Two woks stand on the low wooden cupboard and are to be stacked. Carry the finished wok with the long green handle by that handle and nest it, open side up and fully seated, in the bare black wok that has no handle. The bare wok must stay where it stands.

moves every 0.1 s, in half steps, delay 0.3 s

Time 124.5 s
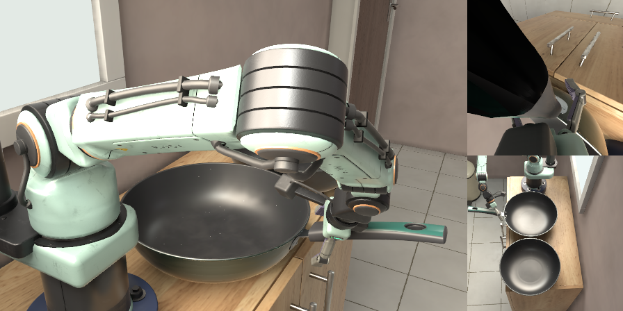C524 R533600399489575565486564424070e509523320

R500500500500500500460
R500500500500500500460
R500500500500500500468
hold
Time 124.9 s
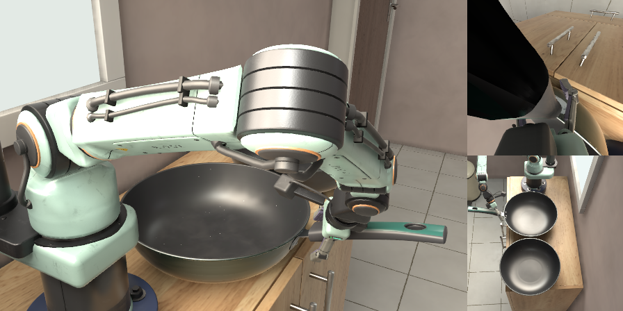C524 R533601399489575565486564424045e509523320

R499494498
R499484498498500501500
R500464497501500502500
R500444500505502504500
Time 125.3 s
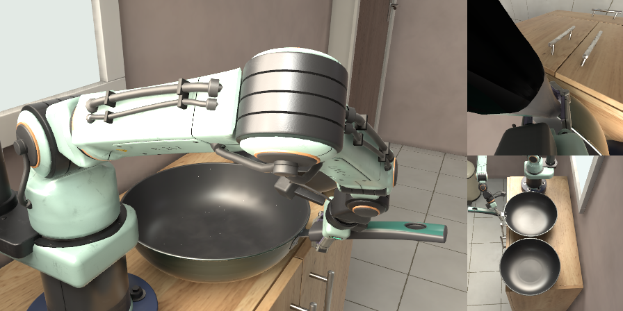C524 R533600399489574566485565425027e509523320

R500426500
R498416504507502507500e470464489
R498422501
R498442501
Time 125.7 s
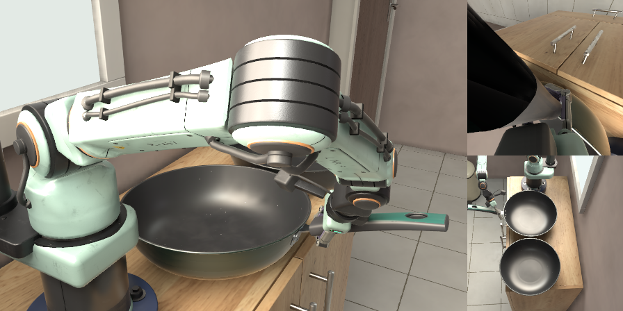C524 R534596399491574566485565425025e507520319

R500464500
R500482500
hold
hold
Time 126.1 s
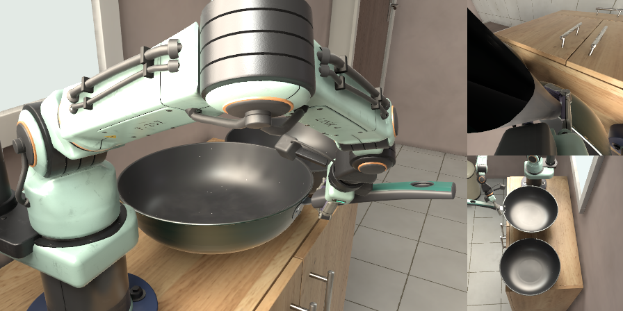C524 R533584399491573568484566427024e503514318

R499496498504500509500
R499498498505500511500
hold
R500498500504500509500
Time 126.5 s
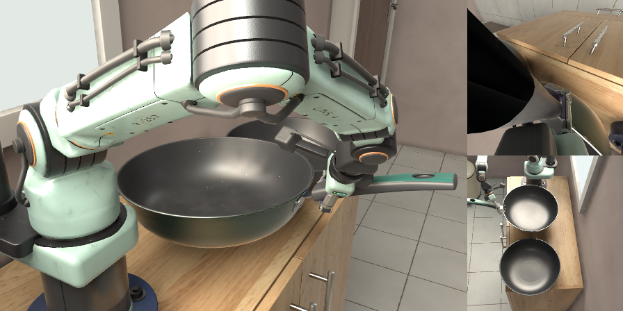C524 R533583399492573568485566427024e502513318

hold
hold
R500496500503500508500
R501492502
